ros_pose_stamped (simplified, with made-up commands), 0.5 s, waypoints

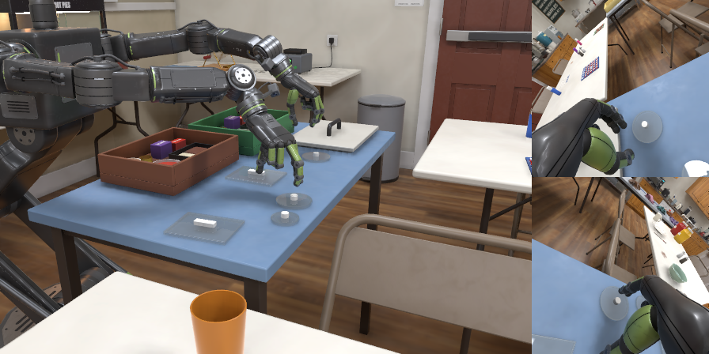R 699 -168 55, 0 -2 -100, 89 -45 1, 96, tips 15 -10 123, 23 99 126, 6 103 126, -10 41 66, -21 39 60. L 699 162 98, 1 0 -100, -100 -5 -1, 33, tips 15 -23 125, 23 -71 126, 6 -71 126, -10 -40 66, -22 -39 60. Base. Camera 920 -1172 417, -23 91 -34, 97 24 -1
right_pose: {position: {x: 0.6991, y: -0.1684, z: 0.0547}, orientation: {x: 0.851, y: 0.525, z: -0.004, w: 0.007}}
right_gripper: {position: 0.0960}
right_thumb: {thumb_x: 0.0148, thumb_y: -0.0100, thumb_z: 0.1234}
right_index: {index_x: 0.0230, index_y: 0.0993, index_z: 0.1263}
right_middle: {middle_x: 0.0064, middle_y: 0.1033, middle_z: 0.1258}
right_ring: {ring_x: -0.0102, ring_y: 0.0406, ring_z: 0.0664}
right_little: {little_x: -0.0212, little_y: 0.0394, little_z: 0.0597}
left_pose: {position: {x: 0.6986, y: 0.1618, z: 0.0983}, orientation: {x: -0.724, y: 0.690, z: -0.002, w: 0.005}}
left_gripper: {position: 0.0333}
left_thumb: {thumb_x: 0.0154, thumb_y: -0.0228, thumb_z: 0.1247}
left_index: {index_x: 0.0234, index_y: -0.0710, index_z: 0.1256}
left_middle: {middle_x: 0.0060, middle_y: -0.0712, middle_z: 0.1256}
left_ring: {ring_x: -0.0100, ring_y: -0.0403, ring_z: 0.0657}
left_little: {little_x: -0.0216, little_y: -0.0391, little_z: 0.0595}
base: {forward: 0.0000, left: 0.0000, turn_left: 0.000}

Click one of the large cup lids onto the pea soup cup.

right_pose: {position: {x: 0.6966, y: -0.1664, z: 0.0583}, orientation: {x: 0.851, y: 0.525, z: -0.004, w: 0.009}}
right_thumb: {thumb_x: 0.0148, thumb_y: -0.0102, thumb_z: 0.1242}
right_index: {index_x: 0.0233, index_y: 0.1036, index_z: 0.1247}
right_middle: {middle_x: 0.0063, middle_y: 0.1030, middle_z: 0.1258}
right_ring: {ring_x: -0.0103, ring_y: 0.0406, ring_z: 0.0659}
right_little: {little_x: -0.0216, little_y: 0.0396, little_z: 0.0591}
left_pose: {position: {x: 0.6958, y: 0.1636, z: 0.1010}, orientation: {x: -0.724, y: 0.689, z: -0.004, w: 0.006}}
left_thumb: {thumb_x: 0.0153, thumb_y: -0.0224, thumb_z: 0.1247}
left_middle: {middle_x: 0.0060, middle_y: -0.0711, middle_z: 0.1256}
left_ring: {ring_x: -0.0101, ring_y: -0.0403, ring_z: 0.0655}
left_little: {little_x: -0.0214, little_y: -0.0389, little_z: 0.0595}
base: {forward: 0.0361, left: -0.0275, turn_left: -0.003}
